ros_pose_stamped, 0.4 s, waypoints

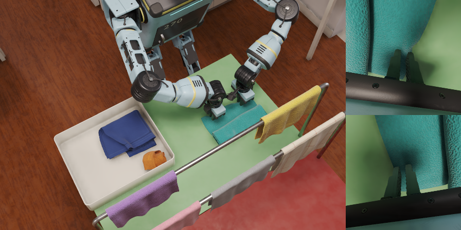R 463 -68 796, 0 -2 -100, 100 0 0, 10. L 468 84 796, 1 0 -100, -100 0 -1, 12. Base. Camera 1150 -612 2372, -44 22 -87, 51 86 -4
right_pose: {position: {x: 0.4634, y: -0.0684, z: 0.7956}, orientation: {x: 0.706, y: 0.708, z: -0.007, w: 0.007}}
right_gripper: {position: 0.0105}
left_pose: {position: {x: 0.4683, y: 0.0840, z: 0.7957}, orientation: {x: -0.706, y: 0.708, z: -0.002, w: 0.006}}
left_gripper: {position: 0.0116}
base: {forward: 0.0000, left: 0.0000, turn_left: 0.000}

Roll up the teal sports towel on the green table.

right_pose: {position: {x: 0.4631, y: -0.0694, z: 0.7935}, orientation: {x: 0.706, y: 0.708, z: -0.006, w: 0.007}}
right_gripper: {position: 0.0074}
left_pose: {position: {x: 0.4682, y: 0.0841, z: 0.7932}, orientation: {x: -0.706, y: 0.708, z: -0.002, w: 0.005}}
left_gripper: {position: 0.0086}
base: {forward: 0.0000, left: -0.0001, turn_left: 0.000}
